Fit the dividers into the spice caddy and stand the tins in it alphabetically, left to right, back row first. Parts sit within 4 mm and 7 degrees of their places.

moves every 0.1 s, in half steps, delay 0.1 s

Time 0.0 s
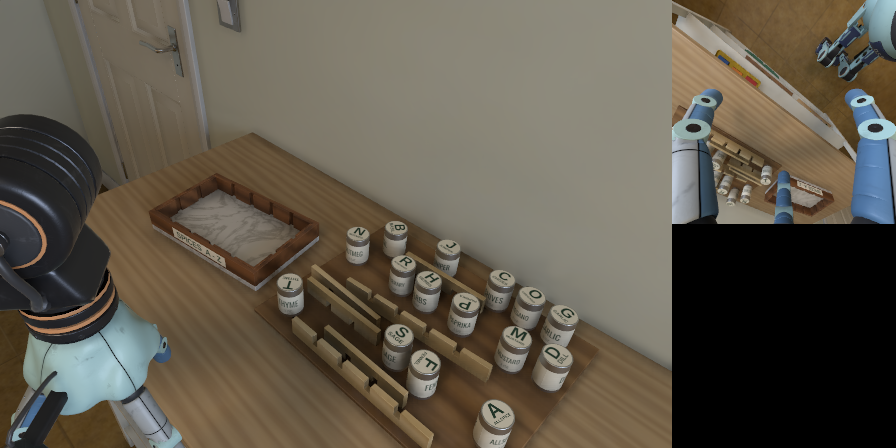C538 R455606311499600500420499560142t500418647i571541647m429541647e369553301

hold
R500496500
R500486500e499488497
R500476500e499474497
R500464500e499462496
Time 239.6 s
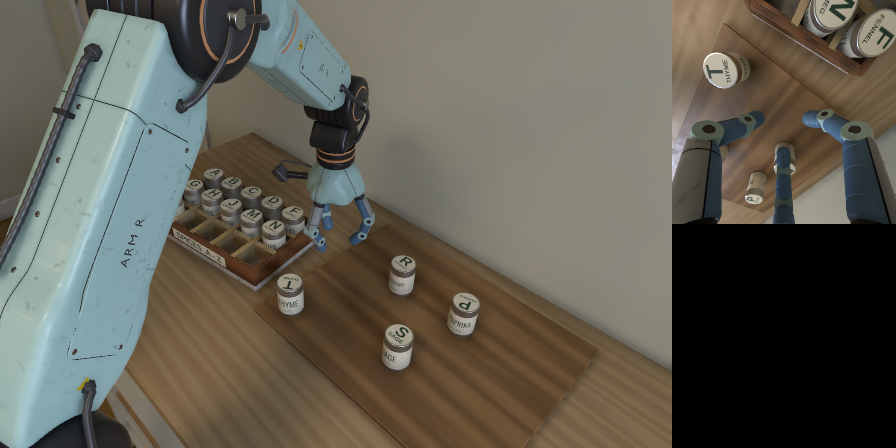C538 R505639416499600500570500572050t500467647i528516647m471516646e471527353

R598500451499560499500
R598500451499560499500
R599500450500560500500
R599502450500560500500
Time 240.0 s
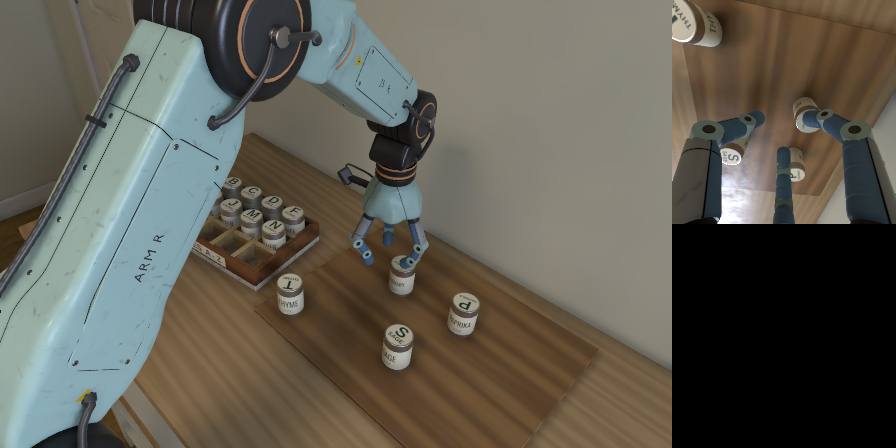C538 R527639405499600500595501532050t500467647i528516647m471516646e480528349

R594502452499556499500
R588502455500552497500
R574504464500544497500
R557504472499536499500
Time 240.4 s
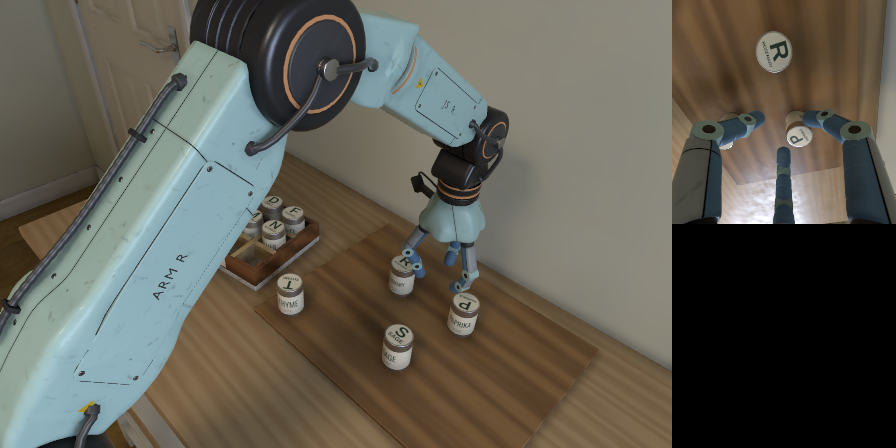C538 R547639395499600500600501491050t500467647i528516647m471516646e490532345

R543508478500528500500
R527510487500518500500
R516508493500510500500
hold
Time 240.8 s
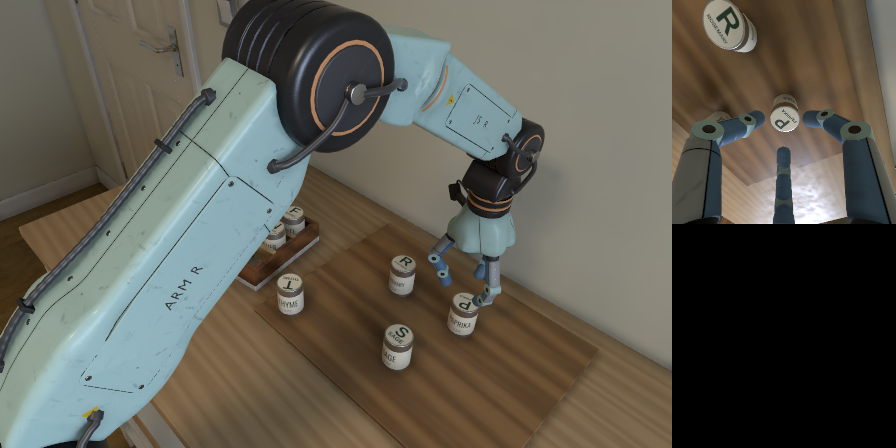C538 R555641391499600500596501473050t500467647i528516647m471516646e496536343

hold
hold
hold
R500514497
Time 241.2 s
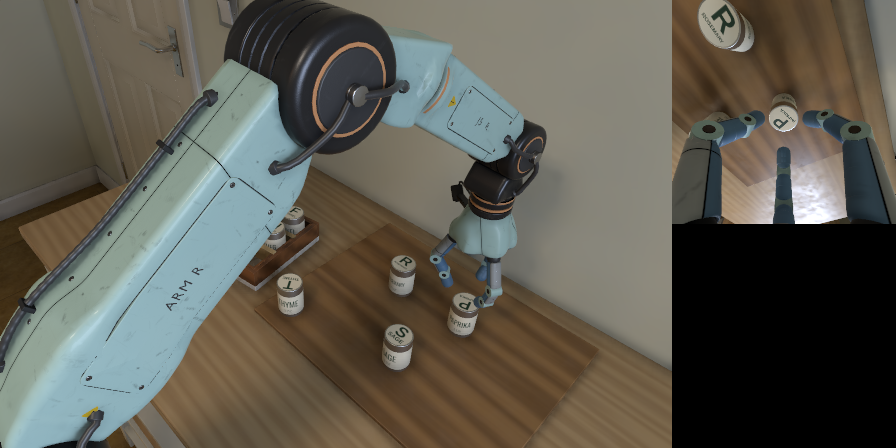C538 R556641390499600500596501472050t500467647i528516647m471516646e496536343

R501530496500500497500
R501536499
R500532500500500500500
R500526500
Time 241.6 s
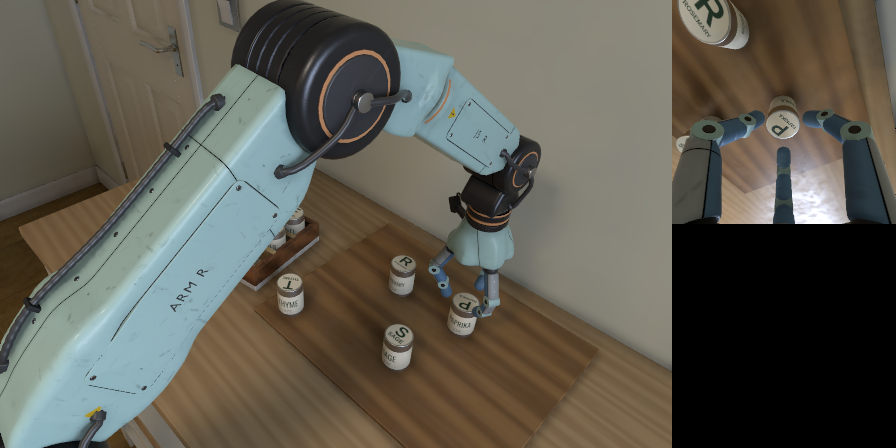C538 R556647390500600500596500472050t500467647i528516647m471516646e497538344

R500518500
R500512500
R500508500
R500504500
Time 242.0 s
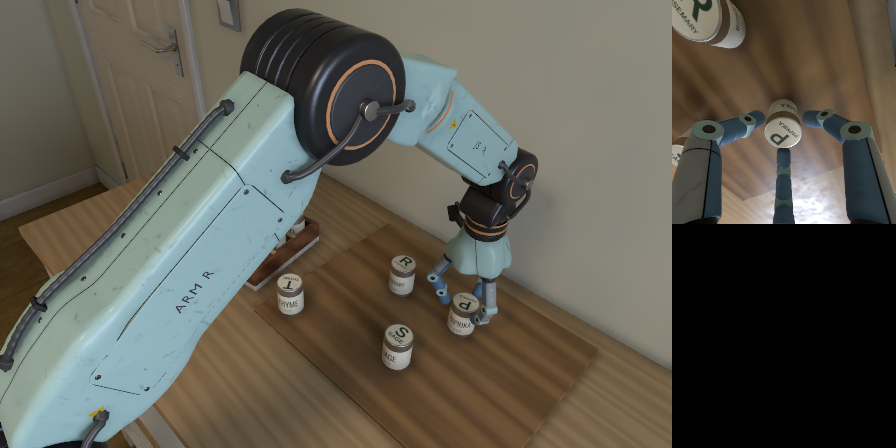C538 R556651390500600500596500472050t500467647i528516647m471516646e498540345

R500502500
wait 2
Rt500505500i495497500m504498500
hold
Rt500505500
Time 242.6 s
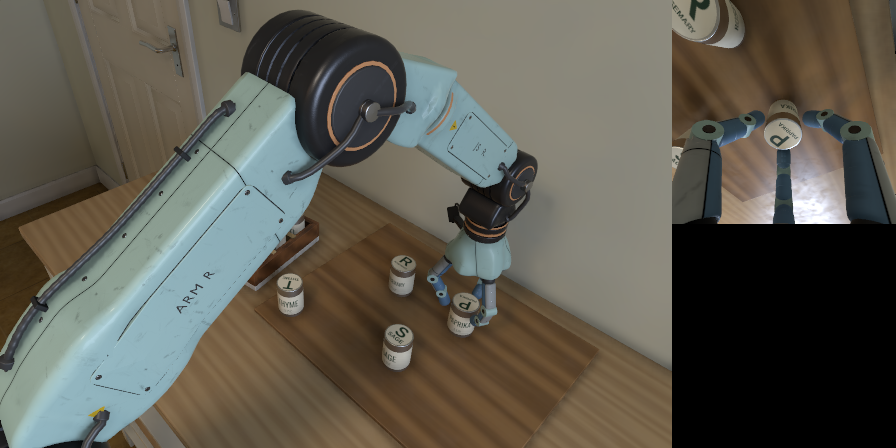C538 R556651390500600500596500472049t500467647i528516647m471516646e499540345

Rt500505500i495497500m504498500
Rt500502500i498499500m504498500
Rt500503499i496498498m503498499
Rt500509496i488493494m511494495
Rt500516494i480488490m519489491
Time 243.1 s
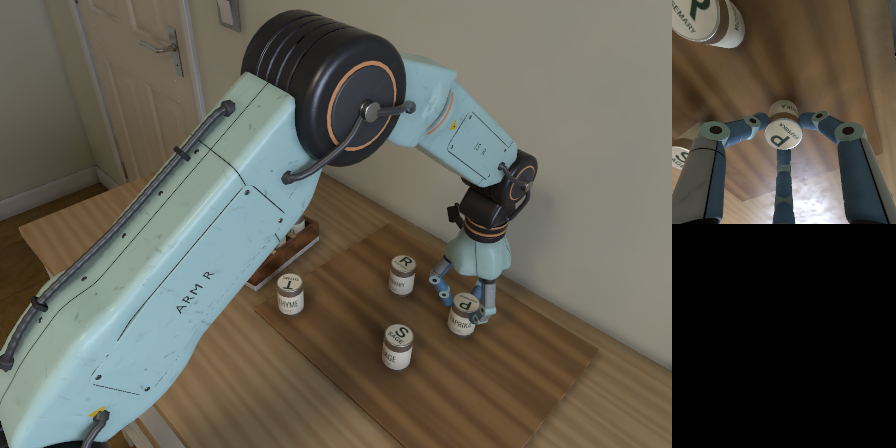C538 R556651390500600500596500472041t500472647i524514647m475514647e499540345

Rt500518493i478487489m522488490
Rt500517493m521488490
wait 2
R500498500
R500490500
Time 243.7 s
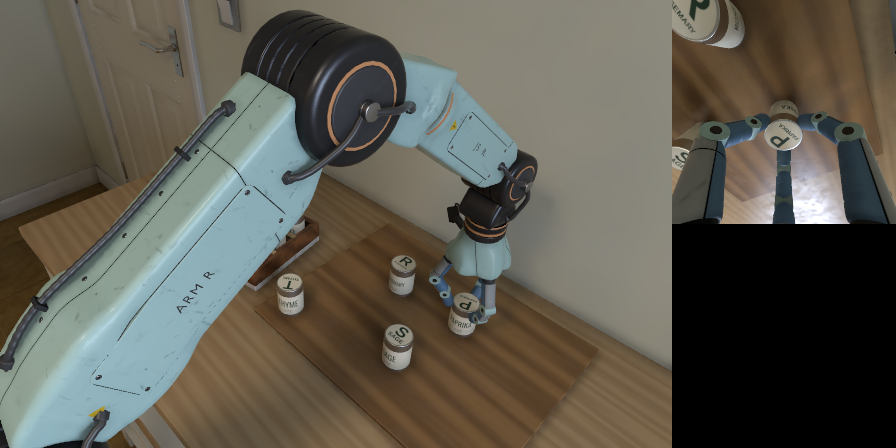C538 R556651390500600500596500472037t500474646i522513646m476514646e499540345

R500478500
R499462499
R499448499
R494432503500496500500
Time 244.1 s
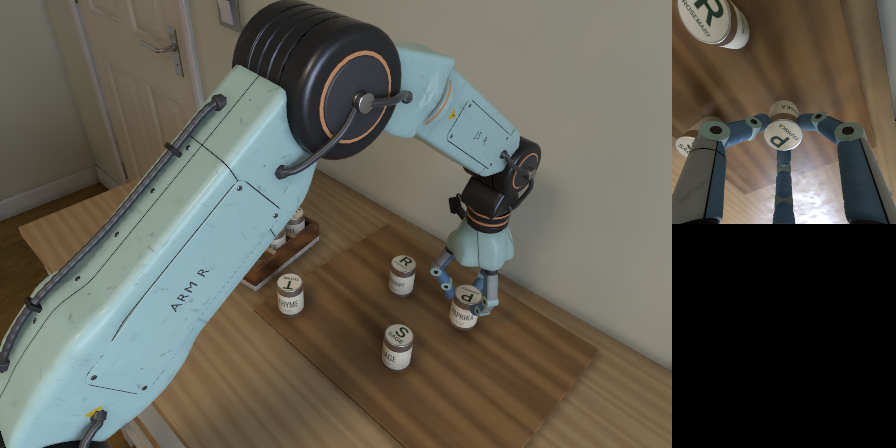C538 R556645390500600500596500472037t500473646i522513646m476514646e497538344

R483424508500486500500
R450438524500464500500
R422460538499442501500
R405478546497432500500
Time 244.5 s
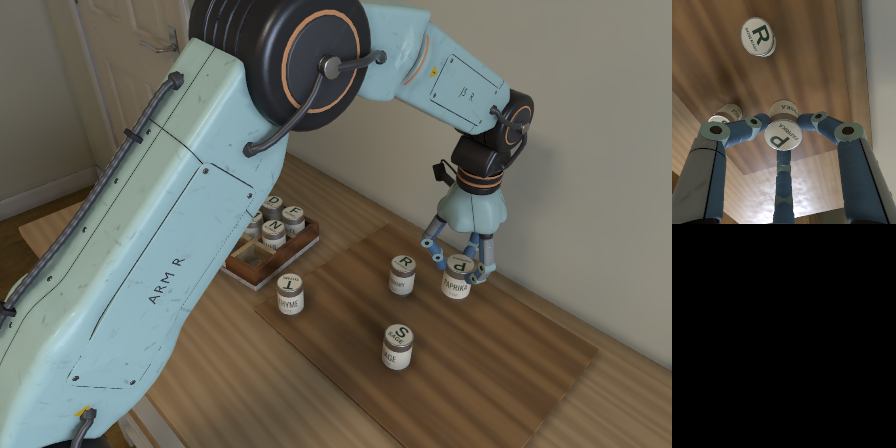C538 R548631394500600500600500491037t500474646i522513646m476514646e491530342

R401492548500432500500
R401500548500434500500
R404500548500434500500
R402500549499432501500
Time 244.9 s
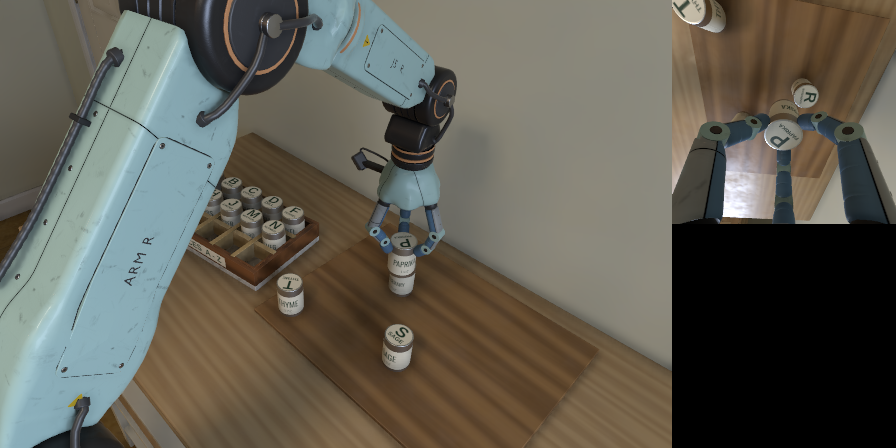C538 R527630404501600500591499542037t500474646i522513646m476514646e480525344

R404500548499432501500
R402500546501434501500
R402500546501434501500
R402500546499434501500
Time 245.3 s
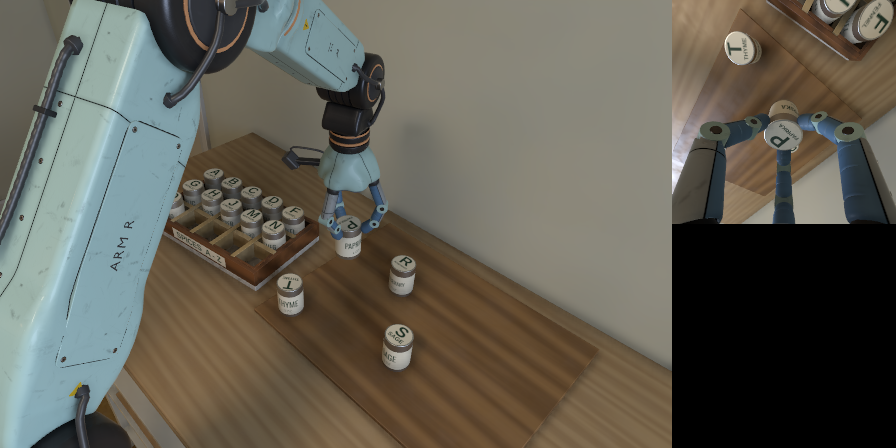C538 R505629415501600500558499581037t500474646i522513646m476514646e470523348

R401500548499432501500
R401500548501432501500
R402500549501432501500
R404498548500434500500
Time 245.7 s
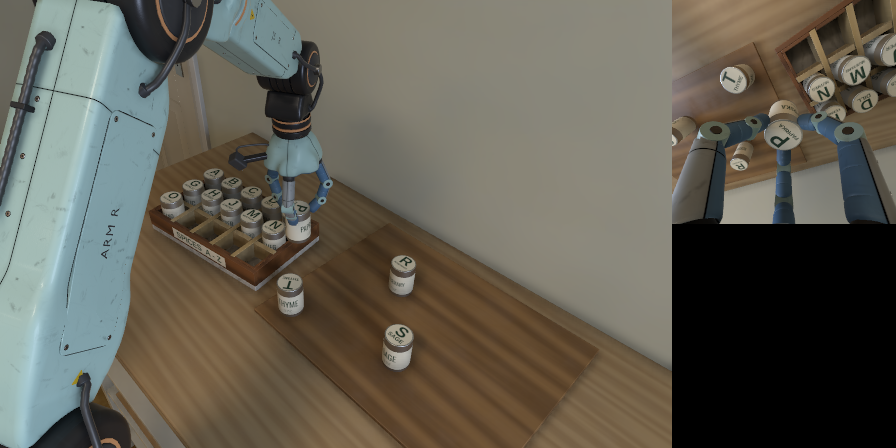C538 R483630425500600500510500600037t500474646i522513646m476514646e462523352

R401500548500434500500
R399500549500432500500
R401500548499432501500
R402500546500432503500
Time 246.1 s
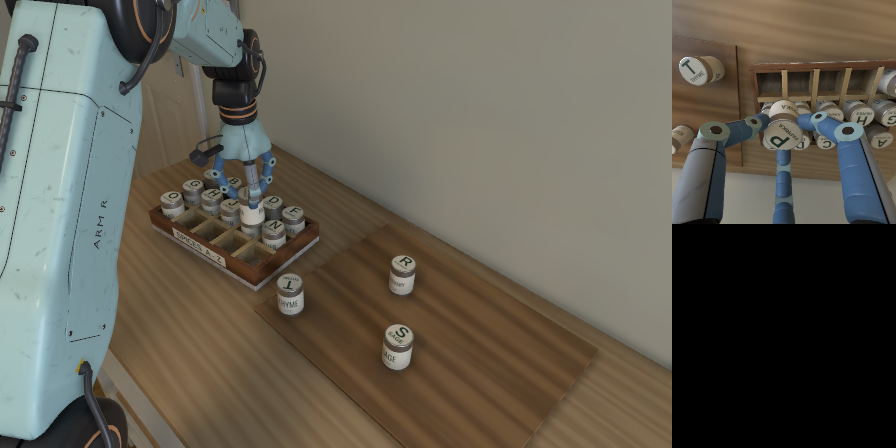C538 R462629436501600500459501591037t500474646i522513646m476514646e453526358

R402500546501432501500i480489490
R412502542500440500500
R418506539500444500500
R433508532501454501500
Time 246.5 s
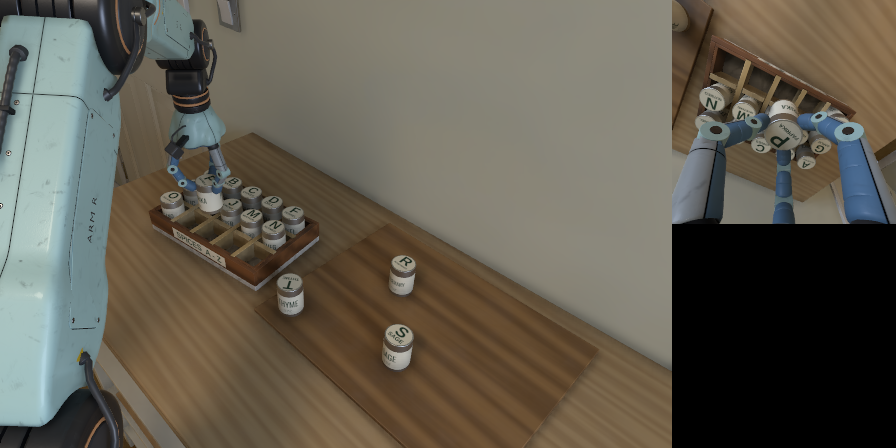C538 R442630446500600499421501562037t500474646i522513646m476514646e445532365

R450510524501464501500
R469512517501476501500
R482512510500486500500
R493506504
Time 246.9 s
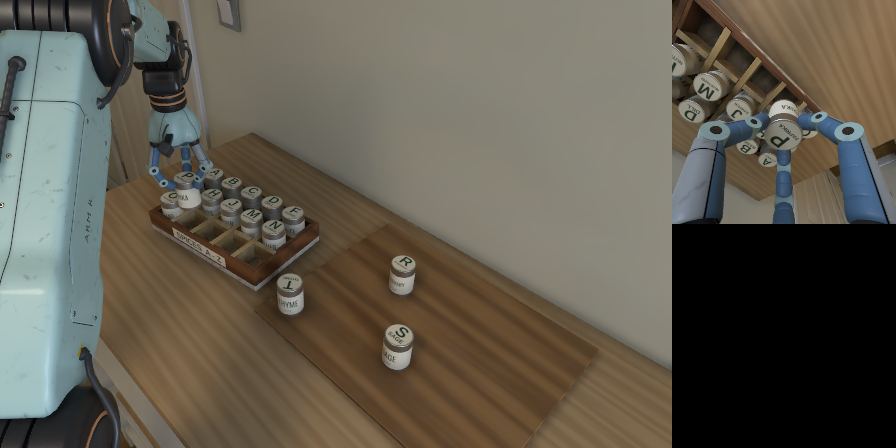C538 R432632451500600500409500541037t500474646i522513646m476514646e439537370

hold
hold
R499510499501498501500
R499524499500496500500
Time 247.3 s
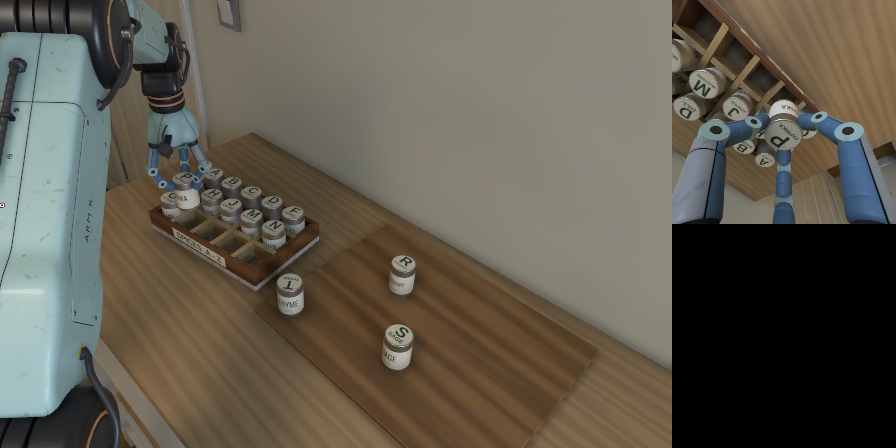C538 R431633451500600500408500539037t500474646i522513646m476514646e439538371

R501530499500496500500
R500532500
R501526501
R500520500
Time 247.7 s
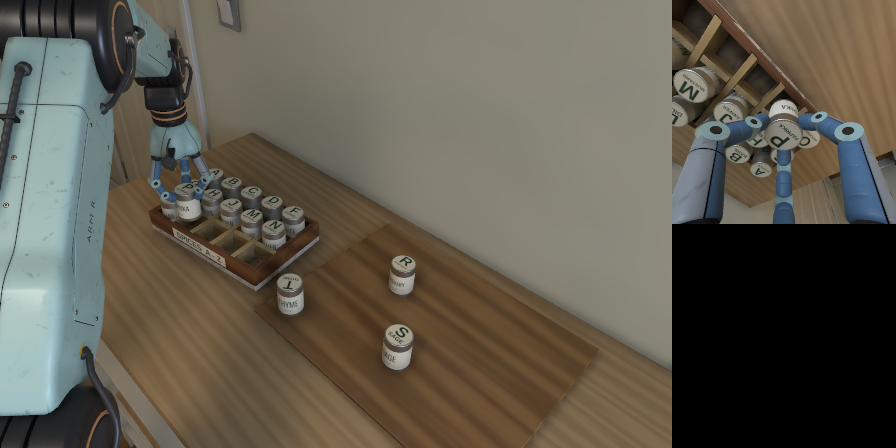C538 R431640451500600500407500537037t500474646i522513646m476514646e439539372

R500516500
R500516500
R500522500
R500524500
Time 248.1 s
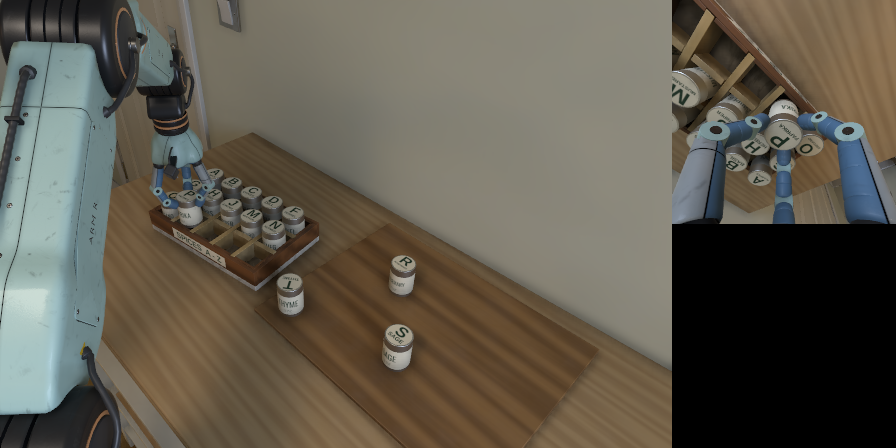C538 R431644451500600500407500537037t500474646i522513646m476514646e439541373

R500524500
R500524500
R500518500
R500512500
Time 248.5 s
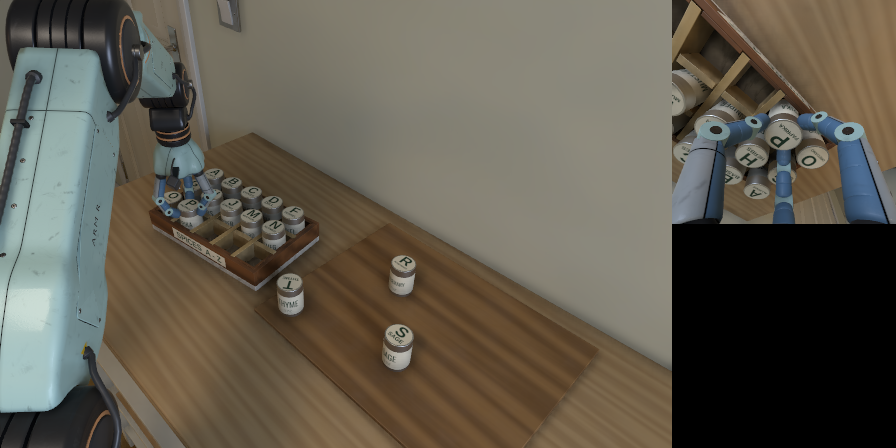C538 R431649451500600500407500537037t500474646i522513646m476514646e439543375

R500506500
R500504500
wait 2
Rt500508497i490494496m511494496
Rt500500501i499500500m501500500
Rt500498500i502501500m498501500
Rt500496500i503502500m497502500
Rt500496499i503502500m497502500
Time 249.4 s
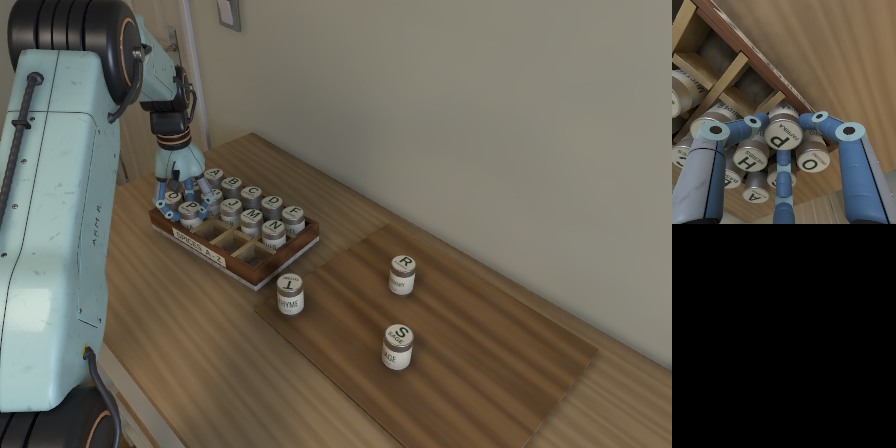C538 R431650451500600500407500537040t500472647i523514646m474515646e438544375

hold
Rt500498500i503502500
Rt500498500i503501500
hold
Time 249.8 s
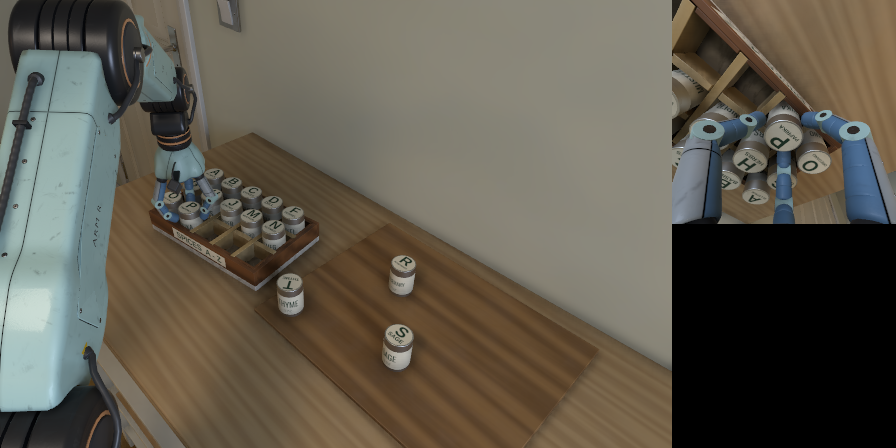C538 R431651451500600500407500537048t500468646i527516646m471516646e439544376

hold
R500494500
R500486500
R503472500
R506460497
